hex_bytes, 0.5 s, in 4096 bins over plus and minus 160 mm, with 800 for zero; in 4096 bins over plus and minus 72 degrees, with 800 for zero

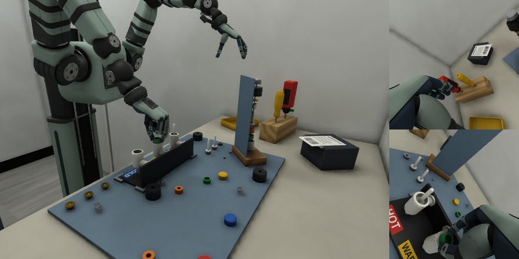R -100 249 605, 0 100 0, 96 1 -29, 8, tips 13 25 104, 13 53 105, 5 37 55, -8 35 49. L 139 34 929, 0 100 0, -96 0 27, 81, tips 13 10 103, 18 -89 104, 3 -89 105, -11 -90 102. Base. Camera 352, 1 34 94, 100 -2 0

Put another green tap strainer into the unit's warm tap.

7FD807816800800800FFF8047D48097F68398168008008008008008007FE8047FE800800800000800800800800800800800800800800800800800800800
